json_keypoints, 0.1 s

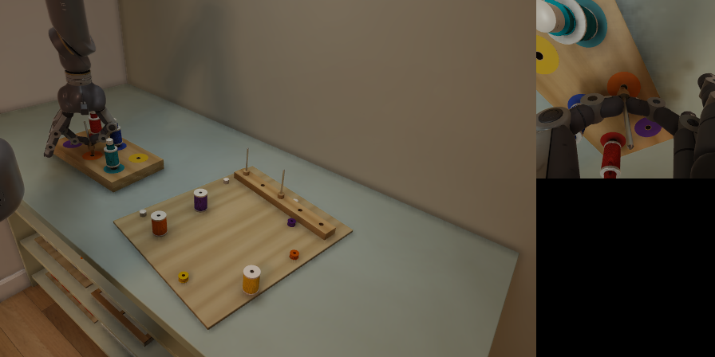R 555 344 76, -1 2 -100, -78 62 2, 0, tips 0 -14 157, 30 100 174, 0 9 160, -30 95 177. Base. Camera -55 -521 606, 76 37 -53, 49 -87 8
{"arm": {"points": [556.3, 342.2, 196.2, 562.9, 338.1, 76.1, 547.0, 350.7, 76.5], "thumb": [0.0, -14.1, 157.1], "index": [30.3, 100.4, 174.3], "middle": [0.0, 9.5, 159.7], "ring": [-30.3, 94.9, 176.5]}, "base": [0.0, 0.0, 0.000]}

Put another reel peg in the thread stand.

{"arm": {"points": [560.3, 336.6, 190.8, 562.8, 337.6, 70.3, 546.7, 350.3, 71.9], "thumb": [0.0, -10.5, 155.1], "index": [30.3, 100.6, 174.2], "middle": [0.0, 1.6, 155.7], "ring": [-30.3, 94.8, 176.6]}, "base": [-0.1, 0.0, 0.000]}
